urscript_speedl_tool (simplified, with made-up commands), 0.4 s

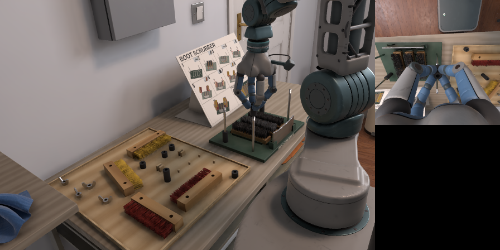R 169 397 849, -3 100 0, -100 -3 -6, 14, tips 0 -15 157, 16 0 158, 0 18 158, -17 0 157. Base. Camera 584, -4 47 88, 100 8 0

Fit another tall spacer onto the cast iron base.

speedl(in_tool([0.000, -0.004, 0.019, -0.02, -0.01, 0.00]), a=5)
rq_move(255)
set_thumb([0.000, 0.000, 0.000])
set_index([0.000, 0.000, 0.000])
set_middle([0.000, 0.000, 0.000])
set_ring([0.000, 0.000, 0.000])
set_base([0.000, 0.000, 0.000])
